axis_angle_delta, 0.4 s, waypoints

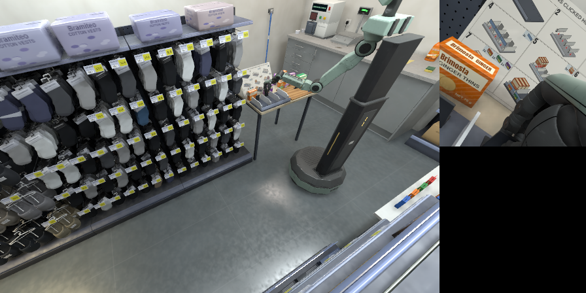R 660 365 890, 4 1 -100, 99 12 4, 0, tips 20 47 148, 31 63 150, 8 64 149, -14 52 67. Base. Camera -870 1412 1900, 67 -20 -71, -35 -93 -6

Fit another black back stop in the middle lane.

position: 0.3 -0.1 -1.2; rotation: 0.42 -0.05 -0.91 1.7; gripper: 0.0; thumb: 0.3 2.4 -1.0; index: -0.3 -1.4 -0.6; middle: -0.1 -1.2 -0.6; ring: 0.0 0.0 0.0
base: 0.0 0.0 0.0
